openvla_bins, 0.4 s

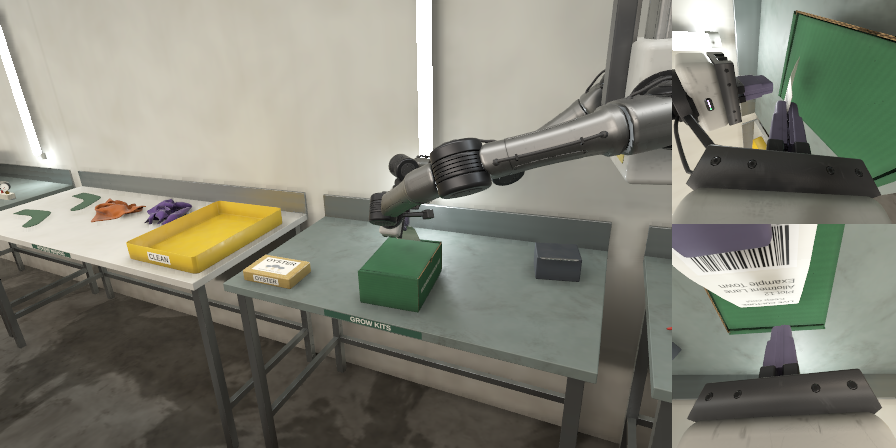R 216 -8 1432, 9 93 37, -94 -5 35, 0. L 185 5 1332, 37 24 90, -19 96 -19, 0. Base. Camera 710, -9 -93 -36

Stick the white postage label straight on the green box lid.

130 144 116 128 126 127 0 124 158 126 126 127 130 0 128 128 128
